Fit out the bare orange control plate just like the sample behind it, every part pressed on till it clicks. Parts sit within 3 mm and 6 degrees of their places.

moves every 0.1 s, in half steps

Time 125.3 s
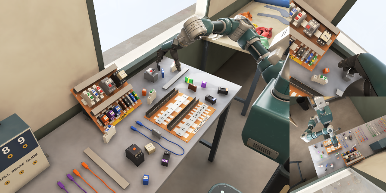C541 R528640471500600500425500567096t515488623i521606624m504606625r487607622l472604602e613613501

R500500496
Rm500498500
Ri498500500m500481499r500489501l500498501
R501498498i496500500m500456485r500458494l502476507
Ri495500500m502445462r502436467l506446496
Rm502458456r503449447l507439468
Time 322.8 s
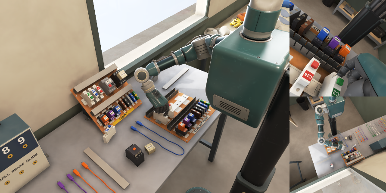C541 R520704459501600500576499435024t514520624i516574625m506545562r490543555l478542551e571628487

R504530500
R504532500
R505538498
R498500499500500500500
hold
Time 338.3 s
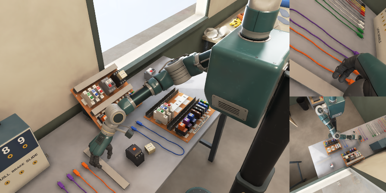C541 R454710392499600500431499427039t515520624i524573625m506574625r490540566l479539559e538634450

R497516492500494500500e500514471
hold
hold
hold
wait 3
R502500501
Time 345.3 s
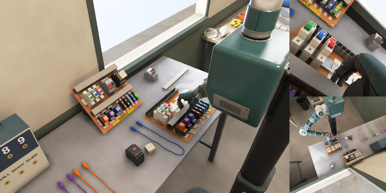C541 R553708469497600506425494566026t516523625i524563626m506564626r490543556l478542551e640624484

R502504492
R500508496505502504500
R497506501502500501500
R495502502
R494500504
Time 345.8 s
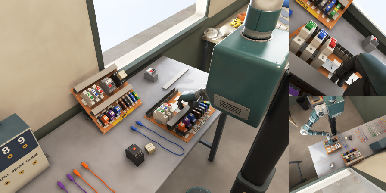C541 R553709469494599510426489566026t517522625i524563626m506563625r490543556l478542551e641627482

R493500506499500497500
R494504504494500493500
R498506499492500489500
R499506497493500492500
R499504497495500496500
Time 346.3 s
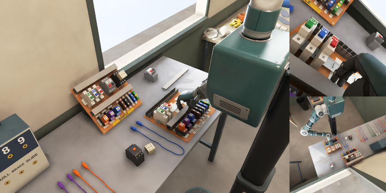C541 R552710469500600505425497567026t516522625i524563626m506563625r490543556l478542551e639627483

hold
R500502496
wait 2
Rt500509499i499496499m500496499
R500500496t501500500i500499500m500499500
Rt500499500i500501500m500501500
Rt500498500i500502500m500502500
Rt500498500i500502500m500502500
R501498498t500497500i500503500m500503500
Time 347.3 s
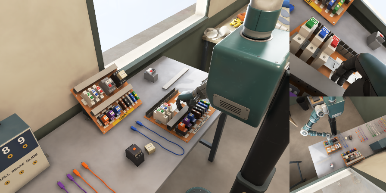C541 R552710469500600504425498567031t516519625i524566626m507566626r490543556l478542551e639627483

R501490498i500507500m500506500r500500503l500499503
R501482498500500500500t499500500r500499504
R502480496496498498500t499503500r500498507l501498506
R506482496494496499500t499504500l501499504
R504488495i500500499m500500499r500500503l500500503
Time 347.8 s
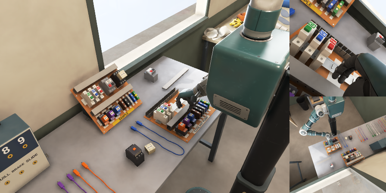C541 R553706469501600501424500565036t515521625i524572626m507572626r490541563l479540557e640624484

Rr500500502l500500502
Rr500500502
hold
Rr500500502l501500501
hold
R501500498l500500501
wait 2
R501500498t500506499i500495500m500495500
Rt500512499i500490500m500489500
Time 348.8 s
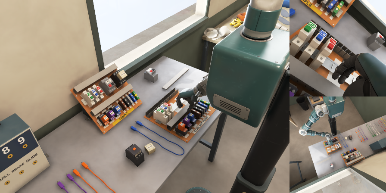C541 R553706469501600501424500565029t515524624i524570625m507569625r490541566l478539559e640624485

Rt500512500i500489500m500489500
Rt500510500i499489500m500490500
Rt500501500i499499500m500499500
Rt500499500i500499500m500499500
Rt500499500i500499500m500499500
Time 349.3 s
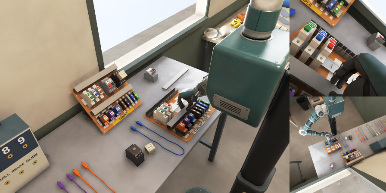C541 R553706469501600501424500565011t515533624i524560625m507560625r490541566l478539559e640623485

Rt500506498i500495499m500496499r500500499l501500499
Rt500502500i500498500m500498500r500499500l501500500
Rt500501500
Rt501505499i499498499m499498499r500500499l500500499
Rt500499500i500501500m499500500r499500500l500500501
R502502496t500503499i500498499m500498499r500500499l500499500
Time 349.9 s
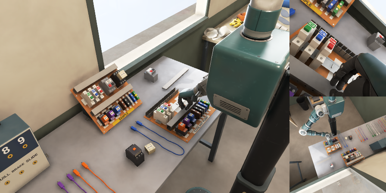C541 R553706469501600501424500565002t516539623i523556624m506556624r490540565l479539559e640623485

R501506498t500506498i500497499m500496499r500500497l500500498
R503510499t501511496i499494498m500494497
R504510497t501509497m500496498r500500497l501501497
R504510495t500493503i500505502m500504502r500500503l500500502
R504510497t500495502i500503501m500503502r500500502l500500502
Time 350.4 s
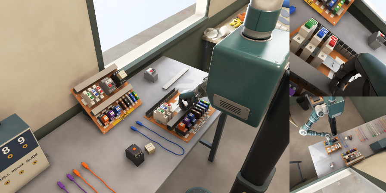C541 R554708469500600501424500565000t516543622i523553623m506553623r490540563l479540557e640624484

R504516495t500497501m500502501r500501500l500500501
R506520496t500501499i500500501m500499499r500500497l500500498
R506524496t501505499i500499500m500497499r500500497
R506530496t501506498i500498500r500500497l501501498
R506532496r500500497l501501498
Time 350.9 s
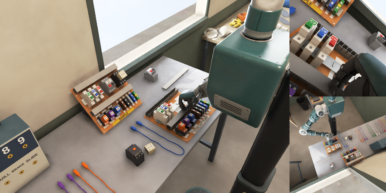C541 R554709469499600502424498565000t515543622i522553624m506552623r490540562l479540556e641624484

R506538496t501505498l501501498
R497500501500500500500t501504499i500499500r500500497l500500498
Rl500500498
R496502500r500501498l500500498
Rt501504499r500501498l500501498
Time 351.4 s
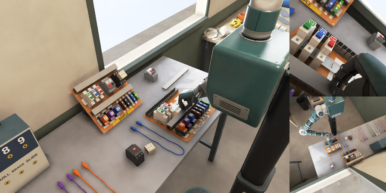C541 R553709470498600502424498565000t515544622i523553624m506552623r490540558l479541553e641624484

hold
Rr499501499
R500496496t500502499i500501500m500501500
R500484496t500490502i501510502m500511502r500499502l501499502
R494462490t499476503i502520502m500520502r500499506l500499503
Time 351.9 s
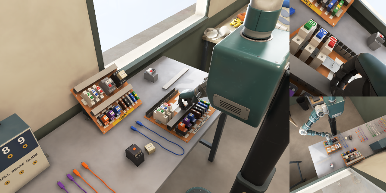C541 R554707469499600502424498565000t516543622i523556624m506555624r490541557l478541552e641624484

R478430476t499471502i501524501m500525501l501498507
R459420456501502498500t500478501m500518500r500500504
R435434431r500500502l500499504e442554497
R421460414498502499500r500500502l500500502e414584481
R411482407498504499500r500500502e396598466
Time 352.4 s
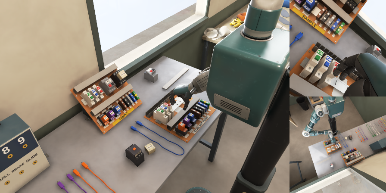C541 R541692456499600501425499566051t515514625i524580626m506580625r490540563l478539559e630633483

R412496405r500500502e388598451
R412500405501502498500r500500502e383588442
R414500406501502498500e385574434
R412500405500504500500e386558428
R412500405500504500500e388546424
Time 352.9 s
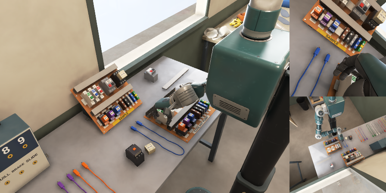C541 R518691432501600501427500569052t515513625i524580626m506580625r490540566l479539560e600655467

R412498405500504500500e391534422
R414500406e397522418
R414500406500502500500e403512416
R421504414498502499500e414504419
R431512425498502499500e430496433
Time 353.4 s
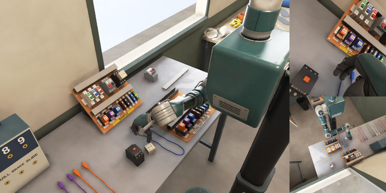C541 R496692408502600501429501570052t515513625i524580626m506580625r490540566l479539560e573660446

R451520445e446490461
R472518467e462488486
R489510486e480492499
R497504496499502502500e492496503
Re499498502
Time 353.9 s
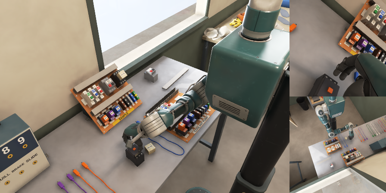C541 R488695401502600500430501571052t515513625i524580626m506580625r490540566l479539560e564658440

hold
hold
R503504499
R502508501e494494513
R502518501e490490522
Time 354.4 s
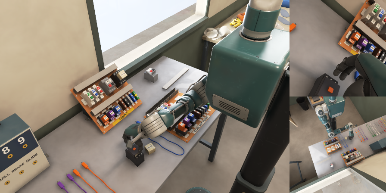C541 R488696401501600500430501571052t515513625i524580626m506580625r490540566l479539560e564658441

R501528503502498501500e495494515
R504530502e504500506
R503524499500500500500
R501516498
R501508498
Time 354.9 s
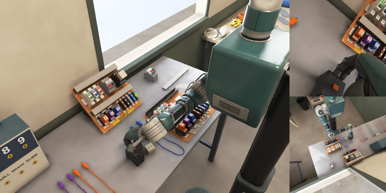C541 R489702401501600501430500571052t515513625i524580626m506580625r490540566l479539560e564657443

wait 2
R501500498
hold
Rt500503500i500497500m500497500
Rt500505500i500495500m500495500
R501502498t500505500i500495500
Rt500505500i500495500m500495500
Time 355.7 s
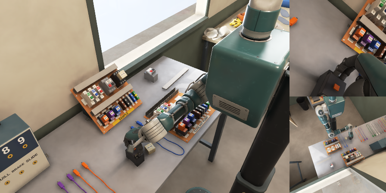C541 R488703401501600501430500571044t515517625i524576626m506576625r490540566l479539560e564657443

Rt500504500i500499500m501500500
Rt500501500m500501500
Rt500508498i499496499m500497499r500500499l500500499
Rt501517496i499491498m499491498r500500497l500500497
R500498500t502523494i499487497m500488497l501500497
R500486500i499488498r500500497
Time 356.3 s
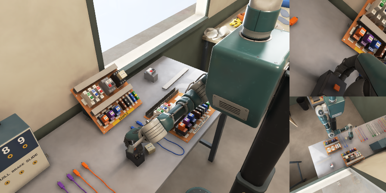C541 R489703401501600501430500571039t515520624i524574625m506574625r490540564l479539557e564658443

R502470501t502523495i499488498r500500497l501501498
R507440508m499489497l501500498
R518412522r500500497l500500498e496486531
R536396550r500500497l500500498e508482557
R554400577500498500500e527482577
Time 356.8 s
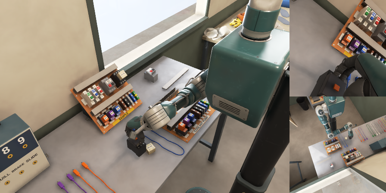C541 R492687406501600501430500571038t515520624i524574625m506574625r490540560l479540554e564655449

R566418594r500501497l500501498e549482588
R572440601500496500500e568480590
R573468603e586476590
R573488603503498499500r499501499l500501499e603472587
R572498601501498498500e613462578
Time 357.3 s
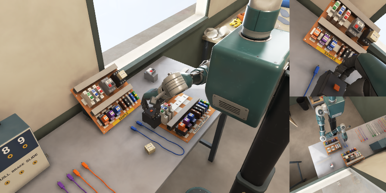C541 R510674433500600501428500569038t515520624i524574625m506574625r490541557l478541552e583650472

R573500599501498498500e620452573
R571498598501498498500r500502499l500501499e625442568
R570498600e626430560
R570498600500498500500e632414549
R570498600502496501500e630402538
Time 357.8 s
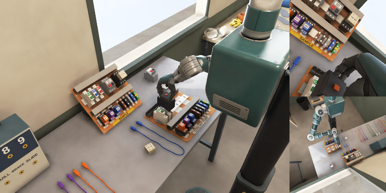C541 R529674460501600500426501568038t515520624i524574625m506574625r490543556l478542551e616633488

R572496601e623392525
R572500601500498500500e614388512
R570518600500498500500e602392500
R569540597
R561568586500498500500
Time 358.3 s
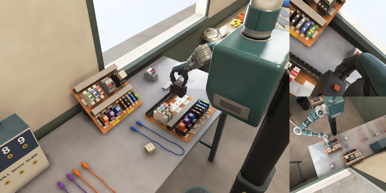C541 R547678487501600501425500566038t515520624i524574625m506574625r490543556l478542551e643607491

R552586573
R535586548
R519572525
R506546505
R501522498
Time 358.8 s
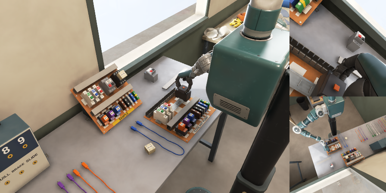C541 R556698499501600500424501565038t515520624i524574625m506574625r490543556l478542551e646608489

R500504496
hold
hold
R499498497
Rt501526492i498486497m500487496
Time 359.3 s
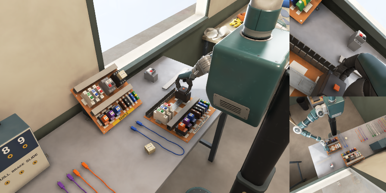C541 R556699498501600500424501565038t515520624i524574625m506574625r490543556l478542551e645609488

R496498498t502532490i498483496m500485495
R496500498t502533489i498482496m500484495
R497504496500498500500t503534488i498481495m499483494
R500508496
R502510496
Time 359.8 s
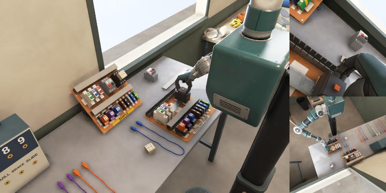C541 R555701498501600500424501565037t515521624i524574625m506574625r490543556l478542551e645610488

R502508496
R504508497
R504510497
R504514497
R506518496
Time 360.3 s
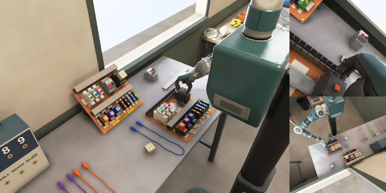C541 R555702499501600501424500564037t515521624i524573625m506573624r490543556l478542551e645611488

R508522497
R509526495
R509530495
R509534495
R511538496
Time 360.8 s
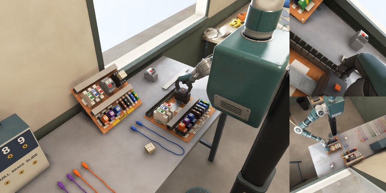C541 R555702498500600501423499564037t515521624i523573625m506573624r490543556l478542551e645611488

R511542496
R511546496
R497498501500500500500
R499498502
hold
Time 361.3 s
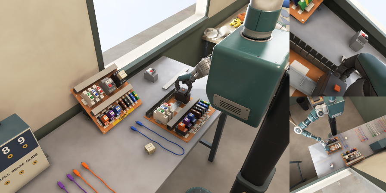C541 R555702499499600501423499564037t515519624i524572625m506572624r490543556l478542551e645611488

Ri498484497m500485496
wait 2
R500504500t502522495i499490498m500490497
Rt500504499i500498499m500498499
R500502500t500499500i500501500m500501500
Rt500499500i500502500m500502500
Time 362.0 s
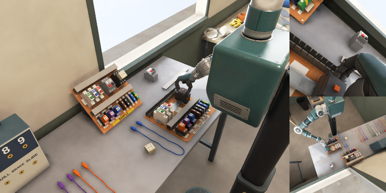C541 R555702499499600501423498564040t515517624i523573625m506573625r490543556l478542551e645611488

R501500498t500499500i500502500m500502500
R501496498t500499500i500503500m500503500
R501484498t500497500i500503500m500503500
R498472504
R499454521r500499501l500499501
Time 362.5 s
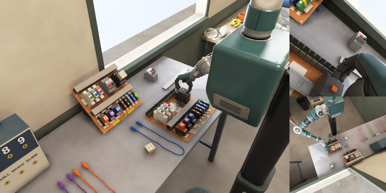C541 R555699499499600501423499564047t515514624i523577625m506577625r490543556l478542551e646609488

R496442545i500501500r500498504l501498503
R496454578500498500500t500501500m500501500r500499503l501498506
R497478605r500498506l500499503
R497502618r500500504
R496520620501498498500r500500504l500500502
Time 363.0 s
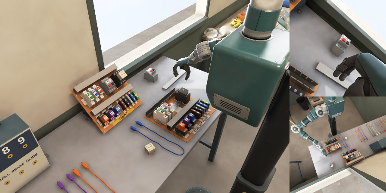C541 R554692521500600501423499564048t515514624i523578625m506578625r490541562l478540555e645604491

R494548619r500500502
R494572615r500500502
R497580598r500500502l500500502
R498572579502498501500r500500502
R499546548r500499501
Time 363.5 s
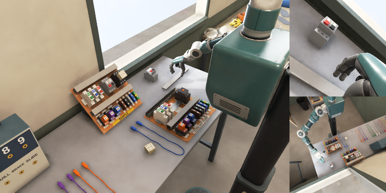C541 R553708549500600500422500562048t515514624i523578625m506578625r490541565l478540558e629615495

R500524522r500499501l501499501e469512505
R503508504503500499500
hold
hold
R498498495
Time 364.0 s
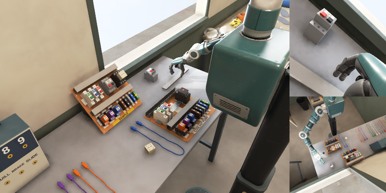C541 R553712553500600501422499562048t515514624i523578625m506578625r490540566l479539559e625616495

Rt500503500i500498500m500498500
R498502495t500504500i500499500m500499500
R499506493t501514498i500493499m500494499r500500498l500500499
R500514491t500503500i500497500m500497500r500500499l500500501
R500520491t501510499i500494499m500495499r500500499l500500499
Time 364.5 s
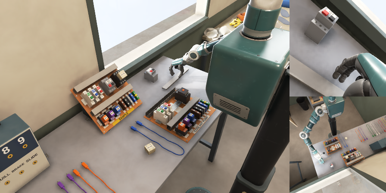C541 R553714553500600501422499562035t515523623i523573625m506574624r490540565l479539559e624617495

R499522493t499496501i500501500m500500501r500500501l500500501
R498518495
R498510495
R501504494i500501501
R503502495500500500500
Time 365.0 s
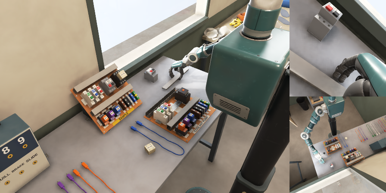C541 R553717552500600501422499562037t515521624i523574625m506574625r490540566l478539560e622620495

Rt500498501
hold
hold
Rt500504500i500494500m500495500
R501504494
Rt500505500i500494500m500495500
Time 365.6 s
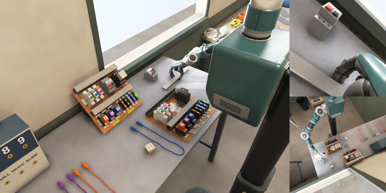C541 R553717552500600501422500562032t515522624i523570626m506570625r490540566l478539560e622620495

Ri500494500m500495500
Rt500505500i500494500m500495500
Rt500501500i500498500m500495500
Rt500504499i500497499m500499499
R499502493t500510498i500495498m500498498r500500499l501500499
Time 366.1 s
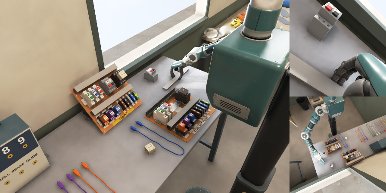C541 R553717552500600501422500562028t515522625i524565626m506566625r490540566l478539560e622620495

R496490485t501516497i499493498m500496498r500500497l501500497
R491472472t502518496i499493498m500494498
R481444447i499492498r500500497l501500497
R468424423500502500500t502515496r500500497l501500497
R460428403r500500497
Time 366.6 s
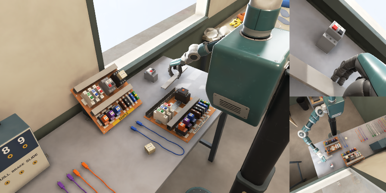C541 R548706541500600501422499563026t515524624i524565626m507566625r490540562l479539555e629615494

R451446388500502500500m499493498r500500497l500500498
R447470379500502500500r500500497l500500498
R446488377
R446498377499502502500r500501498l500501498e483538490
R448504378e473544487
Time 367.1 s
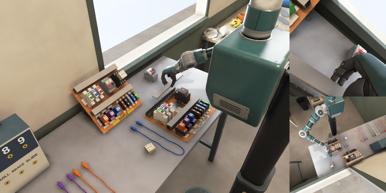C541 R534700510500600502423499564026t515524624i524565626m506566625r491540558l479540553e631620491

R451516388500502500500e467552485
R460534403r499501499l500501499e464558478
R473538432
R486528460
R495514482500502500500t502515497r500501499l500501499
